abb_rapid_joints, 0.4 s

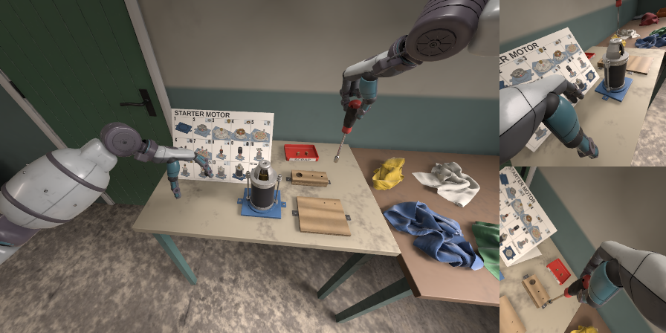R joints 153 56 -122 114 74 -55 38, 738 -245 364, 15 -17 -97, 92 38 7, 13, tips 15 34 153, 23 80 155, 9 56 79. L joints 49 56 -22 116 80 -70 5, 618 244 126, -18 -25 -95, -81 58 0, 111, tips 21 8 153, 34 -123 155, 9 -124 154. Torso joints 466. Base. Camera 206 7 611, 72 7 -69, 9 -100 0
T_ROB_R: MoveAbsJ [153.2,56.1,-122.0,114.4,74.5,-54.6,38.1], vmax, fine, tool0;
T_ROB_R: g_MoveTo 13.3;
T_ROB_R: Set_thumb [15.2,34.3,153.1];
T_ROB_R: Set_index [23.1,79.8,155.0];
T_ROB_R: Set_middle [9.1,56.1,78.8];
T_ROB_L: MoveAbsJ [48.9,56.2,-22.2,115.5,79.6,-70.3,5.3], vmax, fine, tool0;
T_ROB_L: g_MoveTo 110.7;
T_ROB_L: Set_thumb [20.9,7.5,152.9];
T_ROB_L: Set_index [33.6,-123.5,154.7];
T_ROB_L: Set_middle [8.9,-123.7,154.5];
Set_torso [466.2];
Set_base [0.0,0.0,0.0];

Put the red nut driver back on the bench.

T_ROB_R: MoveAbsJ [142.8,63.7,-115.2,104.5,97.6,-44.8,-10.9], vmax, fine, tool0;
T_ROB_R: g_MoveTo 0.4;
T_ROB_R: Set_thumb [19.6,62.0,144.4];
T_ROB_R: Set_index [26.8,54.8,146.1];
T_ROB_L: MoveAbsJ [49.1,56.2,-22.2,115.5,79.5,-70.5,5.5], vmax, fine, tool0;
T_ROB_L: g_MoveTo 110.9;
T_ROB_L: Set_thumb [20.6,7.0,153.2];
T_ROB_L: Set_index [33.4,-123.6,154.8];
T_ROB_L: Set_middle [9.0,-123.6,154.5];
Set_base [-0.1,-0.1,0.0];
